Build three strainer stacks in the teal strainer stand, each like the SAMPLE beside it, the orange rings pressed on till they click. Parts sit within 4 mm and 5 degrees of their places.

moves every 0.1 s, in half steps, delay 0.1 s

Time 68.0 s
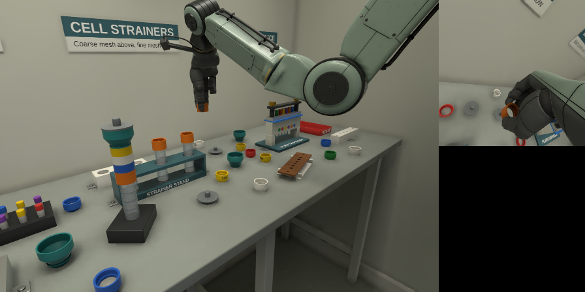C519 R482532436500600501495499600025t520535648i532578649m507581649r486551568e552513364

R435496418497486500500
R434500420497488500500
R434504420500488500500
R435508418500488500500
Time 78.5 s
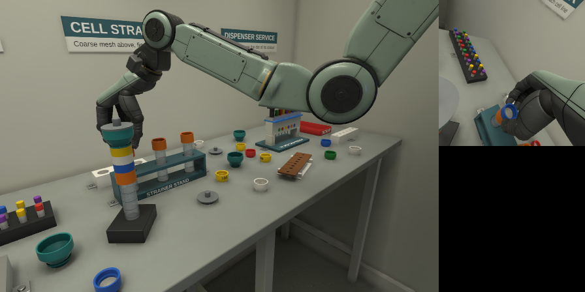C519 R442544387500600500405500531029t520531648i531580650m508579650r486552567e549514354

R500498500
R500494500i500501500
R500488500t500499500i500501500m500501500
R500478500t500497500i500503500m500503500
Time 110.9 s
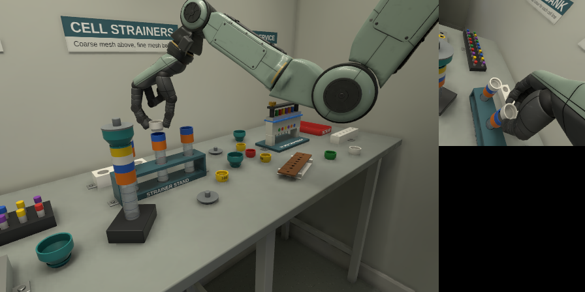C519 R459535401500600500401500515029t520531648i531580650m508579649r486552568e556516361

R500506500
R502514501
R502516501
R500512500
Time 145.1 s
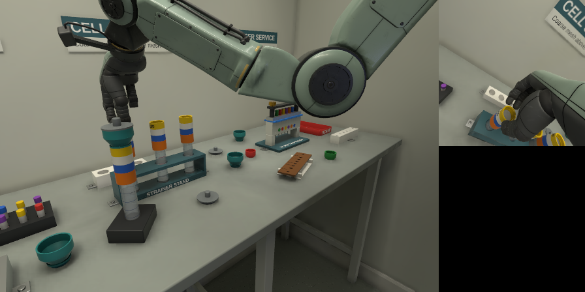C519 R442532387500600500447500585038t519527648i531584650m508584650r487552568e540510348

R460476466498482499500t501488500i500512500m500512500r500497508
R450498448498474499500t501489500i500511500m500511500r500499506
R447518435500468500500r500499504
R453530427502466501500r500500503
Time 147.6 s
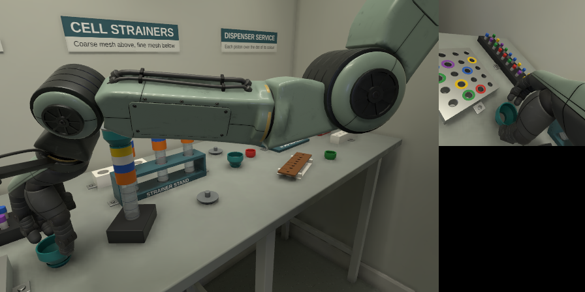C519 R428569334500600500414500551053t520521648i531593650m508593650r487549580e541511332

Rt500506499i499497499m500498499r500500497
Rt501513498i499496499m500497499r500500496
R500502500t501513498i499494499m500494499
Rt501514498i499492499m500493499r500500497
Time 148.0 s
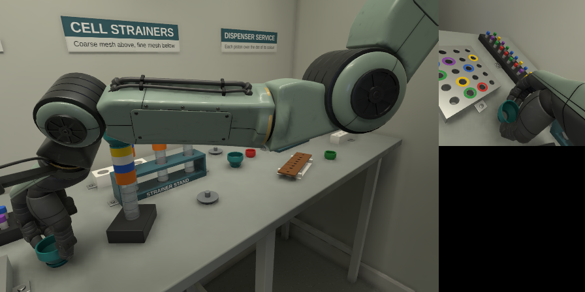C519 R428571334500600500414500551045t520525648i531589650m508589649r487549577e542511332

Ri499491499m500492499r500500497
R502498501r500500497
R499480504500502500500t501514497m500493498r500500497
R494458511500504500500r500501497
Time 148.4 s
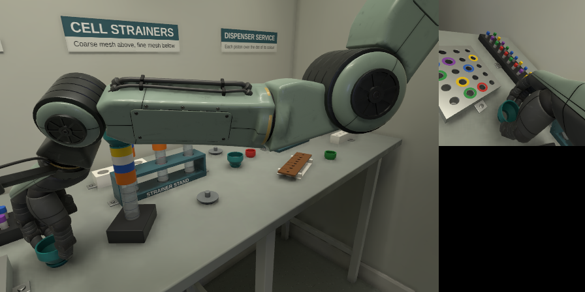C519 R428571334500600500414500551044t520525648i531589650m508588650r487549573e542511332

R486434524500506500500
R483420540500508500500r500501497
R483414553500508500500
R486416560500508500500
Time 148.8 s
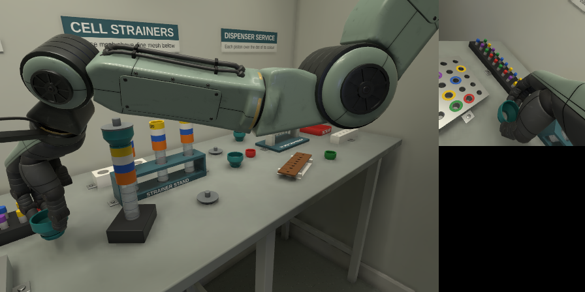C519 R425558339500600500416500555044t520525648i531588650m508588650r487550570e539509333

R492420565500506500500r500501498
R498422567500504500500
R508424570
R516426574501498498500
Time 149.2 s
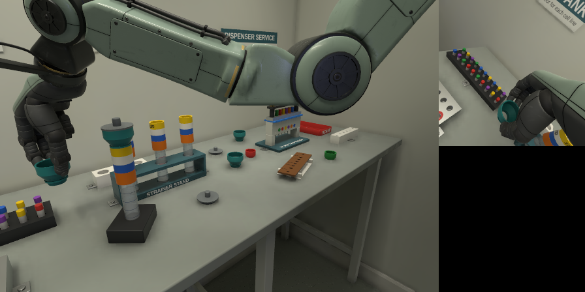C519 R423537356499600500419500559044t520525648i531588650m508588650r487551567e533505340

R523432574501494498500
R533438574500490500500
R543444575500488500500
R551454574500486497500
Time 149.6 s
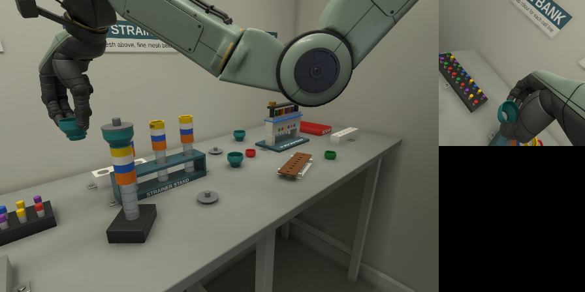C519 R428524370499600500417499555044t520525648i531588650m508588650r487551567e533505346

R559478567500486497500
R560502560500488500500
R540524539500492500500
R518534516501494498500
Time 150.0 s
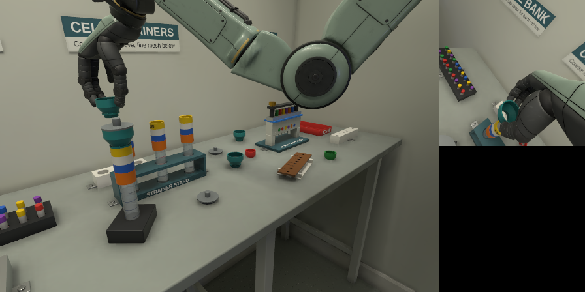C519 R441518385499600500411499546044t520525648i531588650m508588650r487551567e539508355

R503524502
hold
hold
hold
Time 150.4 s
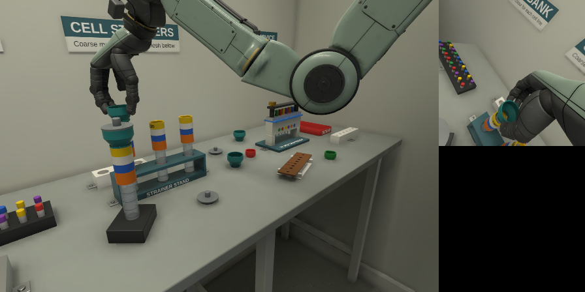C519 R443523387500600500410500544044t520525648i531588650m508588650r487551567e542510355

R500508500
R497514500
R497516500
R498512499
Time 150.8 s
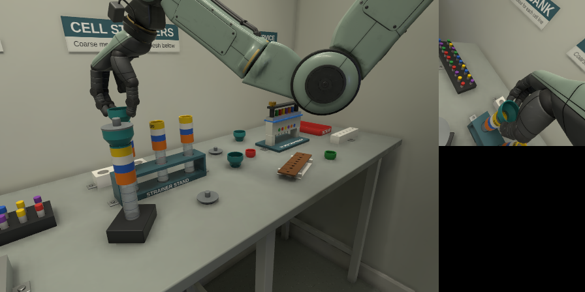C519 R442525387500600500410500544044t520525648i531588650m508588650r487551567e543510355

R500512500
R500510500
R502506501
hold
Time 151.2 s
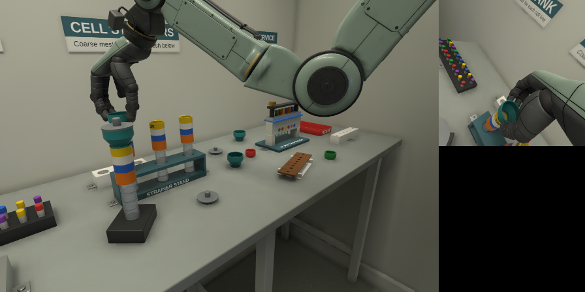C519 R442527387500600501410500544044t520525648i531588650m508588649r487551567e544511355

R500504500
hold
Rt500511498i500494499m500495499r500501500
Rt500504500i500498500m500498500r500501500
R500502500t500499500i500501500m500501500r500499500
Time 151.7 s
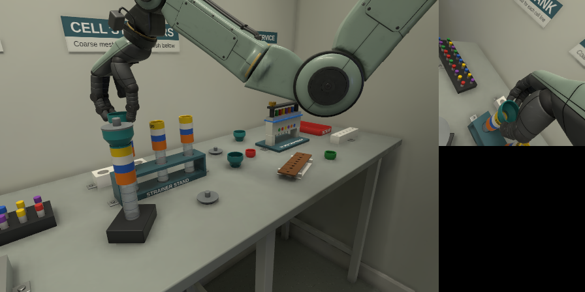C519 R442527387500600501410500544044t520524648i531588650m508588650r487552567e544511355

R500500500r500499500
R500500500i500501500m500501500
R500496500t500499500i500501500m500501500
R500488500t500497500i500503500m500503500
R500476500t500493500i499508500m500508500r500499504
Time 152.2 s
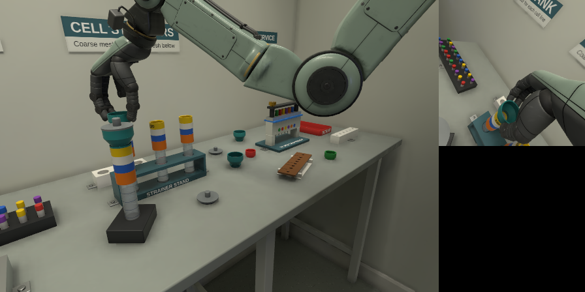C519 R442526387500600500410500544049t519522648i531590650m508590650r487551567e543510355

R504466501t500490500i500509500m500510500r500499506
R520458513500504500500i500508500m500508500r500500508
R538454530500508500500r500499507
R556468549498510499500r500499506
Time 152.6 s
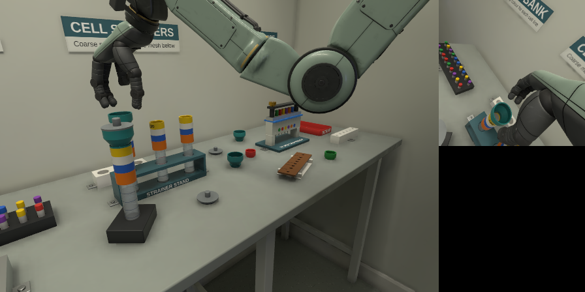C519 R445519390500600501411499546067t519513648i531600650m508600650r487550574e542509356

R569488565498512499500r500499504
R571502571500512500500
R570512573500512500500r500500501
R567518573500512500500
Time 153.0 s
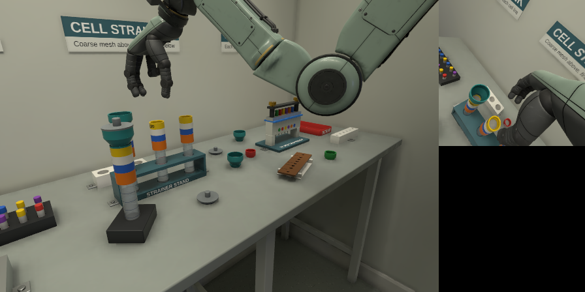C519 R460516404499600500415499553069t519512648i531600650m508600650r487549579e548512361

R564524574501512498500
R561528574500512497500
R561530574500512497500
R559532577500510500500
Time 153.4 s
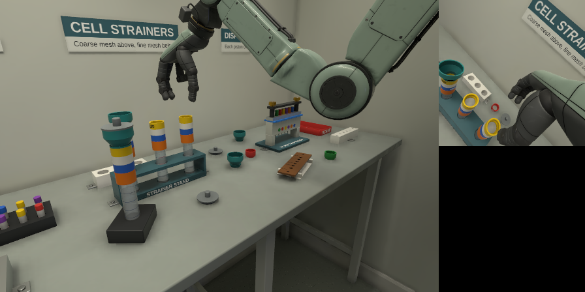C519 R476523423500600500421500562069t519512648i531600650m508600650r487549579e558515366

R557534576502508501500
R556536575501506498500
R553536575501504498500
R552538576
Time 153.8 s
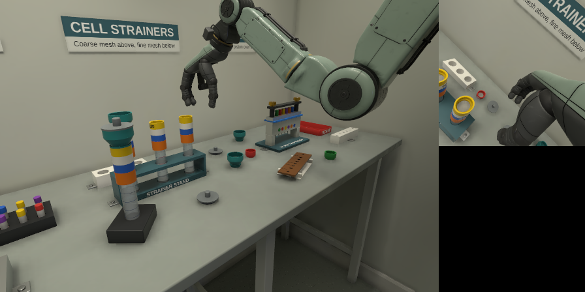C519 R488531440500600499424500565069t519512648i531600650m508600650r487549579e565516370

R552540576
R551540578
R549540577502498501500
R549540577502496501500
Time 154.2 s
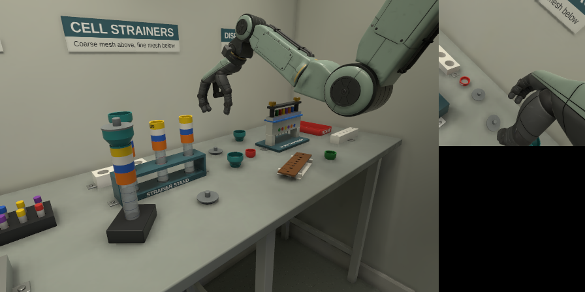C519 R498539455500600499424500565069t519512648i531600650m508600650r487549579e569516374

R548542578501494498500
R545544579501492498500
R543544577502492501500
R543544577502492501500
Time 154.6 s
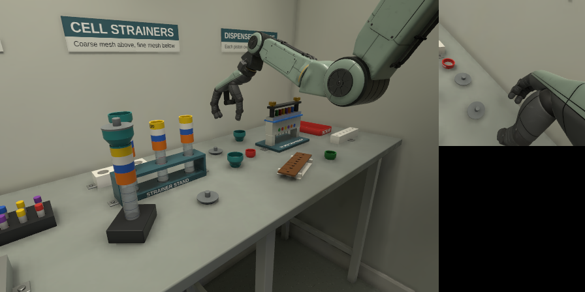C519 R510550475500600499420501560069t519512648i531600650m508600650r487549579e573512385

R541544578502492501500
R536544574503492500500
R534544567503494500500
R524540550502496501500
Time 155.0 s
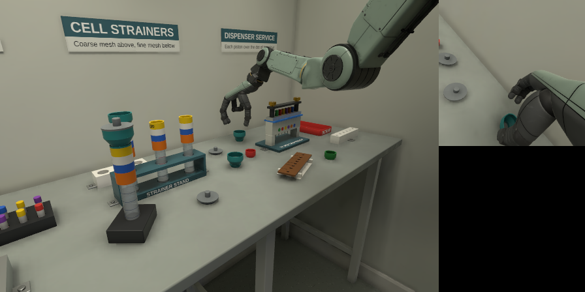C519 R517559490500600500417500556069t519512648i531600650m508600650r487549579e574506395

R514532531500496500500
R504518514
R500504503503500500500
hold
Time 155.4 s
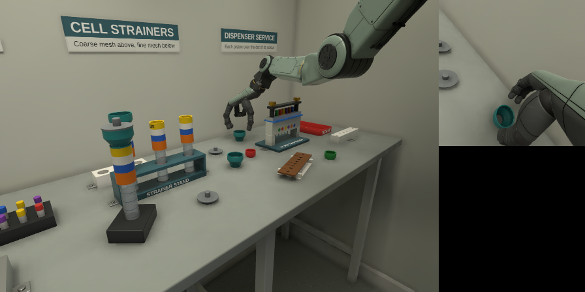C519 R520565496500600499416500554069t519512648i531600650m508600650r487549579e574500403

hold
R500514500t500502500i500499500m500499500
R501528498t500506500i500495500m500495500
R501530498t500509500i500492500m500492500
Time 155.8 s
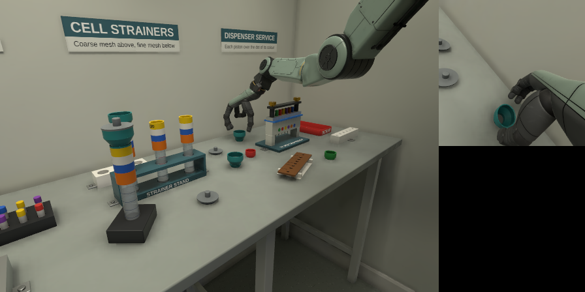C519 R520567496500600500416500554068t519513648i531600650m508600650r487549579e574500402

R500524500t500511500i500490500m500489500
R500512500t500511500i500489500m500489500
Rt500501500i500499500m500499500
R500500500t500505499i499497499m500498499r500500498
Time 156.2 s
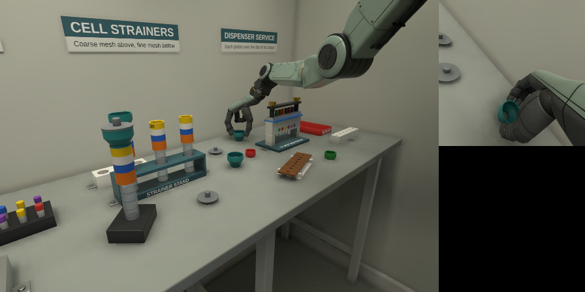C519 R520571496500600500416500554046t520523649i531589650m508589650r487549579e574500403

Rt501511498i499496499m500496498r500500496
Rt501514498i499493499m500494498
Rt501514498i500492499m500492499r500500496
R500496500r500500497
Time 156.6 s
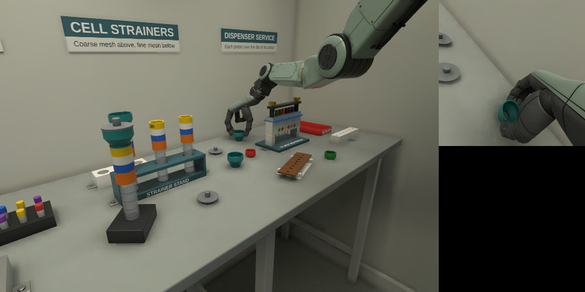C519 R520571496500600500416500554044t520525648i531589650m508589649r487549575e574500403

R500478497i499491499r500500497
R497456495i499492499m500492498r500501497
R489438481500502500500r500501497
R479426465
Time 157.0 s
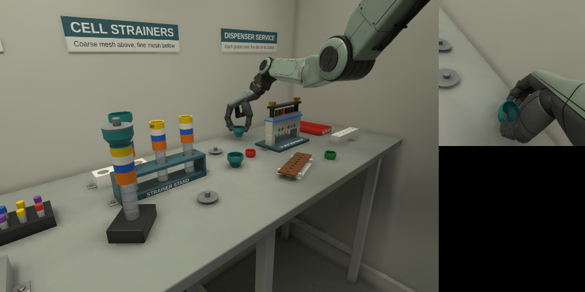C519 R520564495500600500416500554044t520525648i531588650m508588650r487549572e575501401

R467424451t501514498m500493498r500501497
R459430439498502499500
R454438433
R449444429497502500500t501515497r500501498
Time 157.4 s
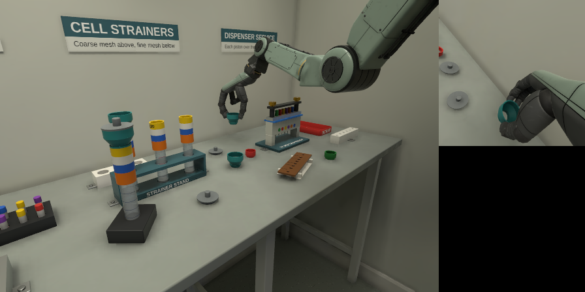C519 R512548483500600501417500556044t520525649i531588650m508588650r487550569e573507393

R447448425
R448452424
R445454424
R444458423
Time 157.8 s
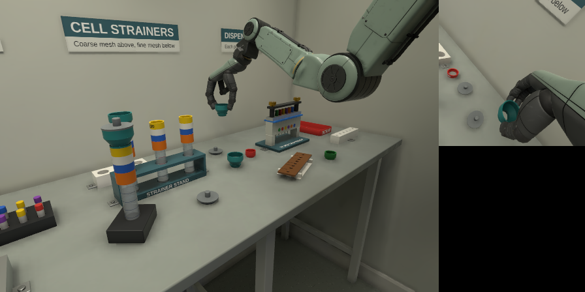C519 R499535465500600500418500557044t520525649i531588650m508588650r487551567e568511383

R445460421
R447462422500498500500
R445462421
R445464418498496499500
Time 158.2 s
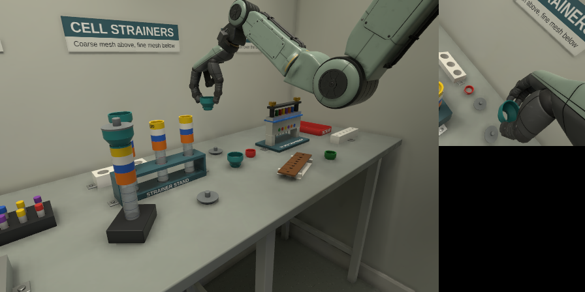C519 R489528449500600501417499556044t520525649i531588650m508588650r487551567e564513378

R446466419
R446468419499496502500
R445472418499494502500
R446476417498494499500
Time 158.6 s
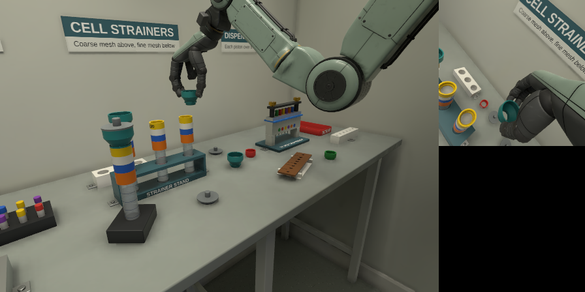C519 R477520431500600501416499554044t520525649i531588650m508588650r487551567e558513372

R447482415498494499500
R447490412499494502500
R450504415499496502500
R458516421500496500500
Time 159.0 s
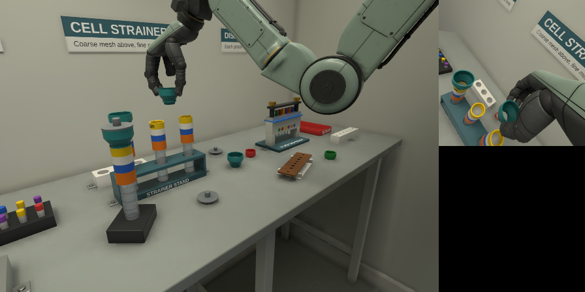C519 R463517409500600500413500550044t520525649i531588650m508588650r487551567e551513363

R471528444500496500500
R485532470
R496522489
hold
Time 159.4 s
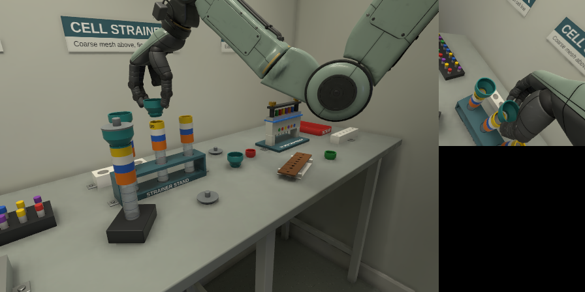C519 R459523400500600501413500549044t520525649i531588650m508588650r487551567e551514359

R500500500
hold
R500500500
R500506503
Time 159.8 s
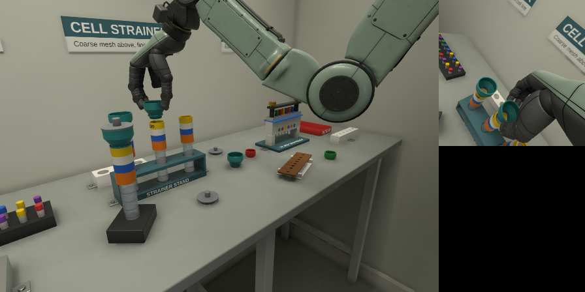C519 R459523400500600500413500549044t520525649i531588650m508588650r487551567e552514359

R500514503
R500514500
R500512500
R500512500
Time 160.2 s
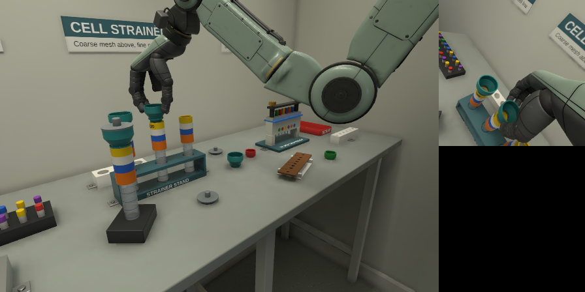C519 R459526401500600500413500549044t520525649i531588650m508588650r487551567e553515358

R500512500
R500508500
hold
hold
R500502500t500508499i499496499m500496499
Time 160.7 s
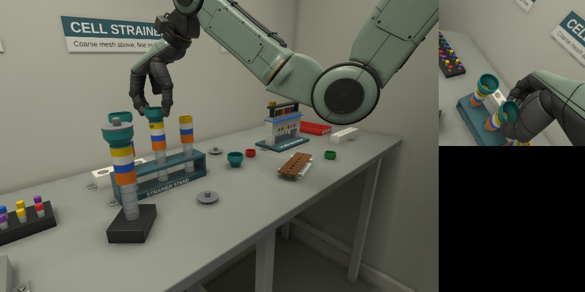C519 R459527401500600500413500549044t520525648i531588650m508588650r487551567e554515358

Rt500501500i500499500m500499500
R500500500t500499500i500501500m500501500
R501498498
R500494500t500499500i500501500m500501500
R500488500i500501500m500501500
R502478501t500496500i500505500m500505500
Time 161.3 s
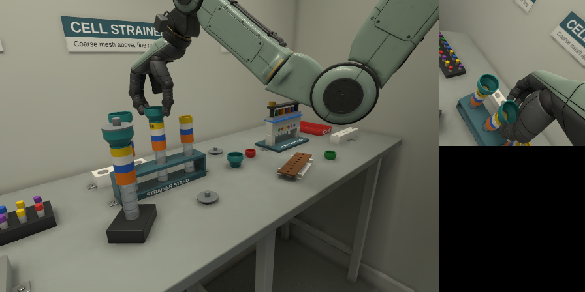C519 R459526401500600500413500549048t519522649i531589650m508590650r487551567e553515358

R503470505t500492500i500508500m500508500r500498505
R514472531500498500500t500490500i500510500m500510500r500498506
R529480561r500499506
R551496574498498499500r500499507
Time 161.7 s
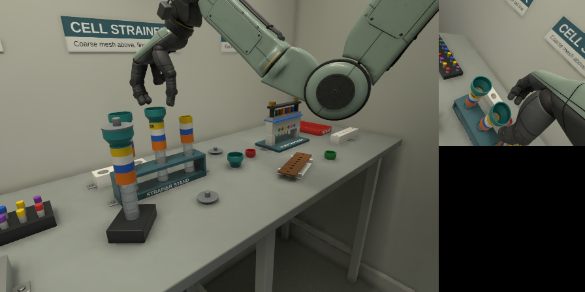C519 R461521405500600501412500548065t519514649i531598650m508598650r487549572e552514360

R568510572r500499507
R580524560500498500500
R587536548
R586546537500502500500
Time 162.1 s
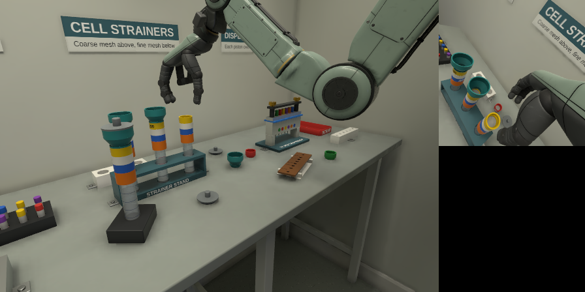C519 R477524420500600500411500546069t519512649i531600650m508600650r487548579e559515366

R583554530500504500500
R580562525500506500500
R578568521501508498500
R572576516501510498500
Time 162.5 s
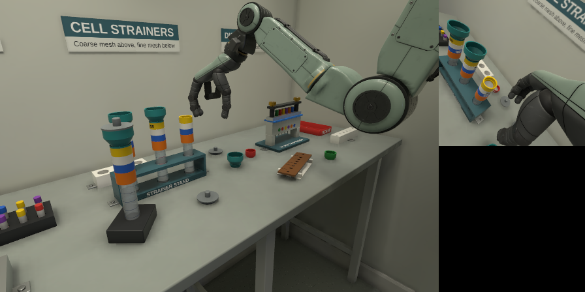C519 R495537427499600500413500549069t519512649i531600650m508600650r487548579e573521362

R563582511500510500500
R552586508500510500500
R541586507501510498500
R523570503501506498500
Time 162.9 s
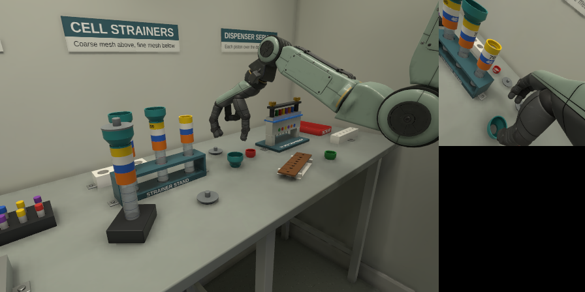C519 R509556429499600499417500556069t519512649i531600650m508601650r487548579e584525352

R510548500501504498500
R503524500
R500508500
hold
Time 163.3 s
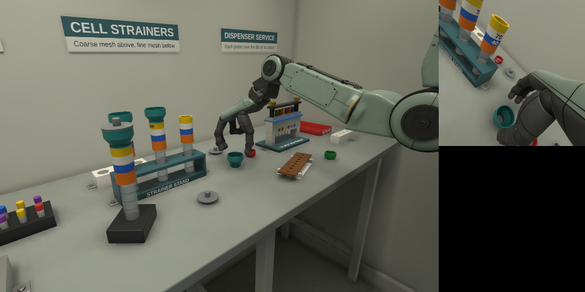C519 R511565430500600500419500558069t519512649i531600650m508601650r487548579e588526348

hold
R501512498t500502500i500499500m500498500
R501526498t500506500i500495500m500495500
R501530498t500509500i500492500m500491500
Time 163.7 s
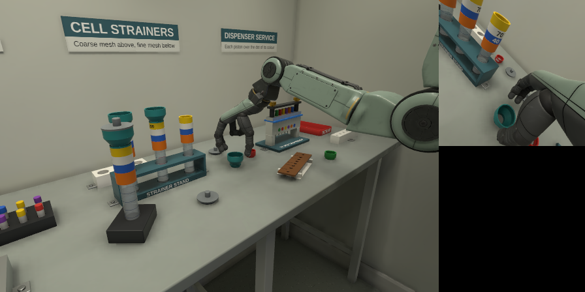C519 R511567430500600500419500558068t519512649i531600650m508600650r487548579e588526348

R500524500t500511500i500489500m500489500
R500514500t500511500i500489500m500489500
Rt500502500i499498500m500499500
Rt500507499i499497499m500497499r500500497
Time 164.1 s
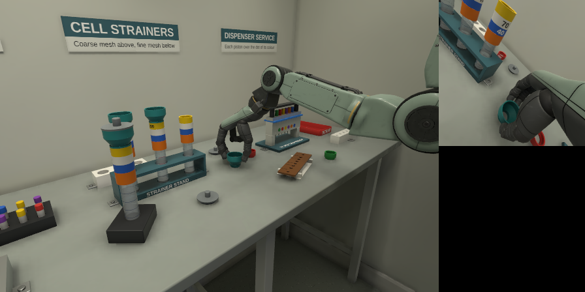C519 R511571430500600500419500558046t519523649i531588650m508588650r487548579e588526347

Rt501513498i499495499m500495498r500500496
Rt501514498m500493498
Rt501514497i500492499m500491498r500500497
R500496500t501514497i499491498r500500497
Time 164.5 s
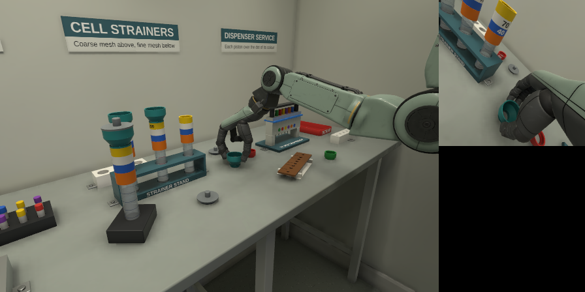C519 R511571429500600500419500558044t520525649i531588650m508589650r487548576e588526347

R500478500r500500497
R499456502r500501497
R493430499t501515497i499493499r500501497
R488412496
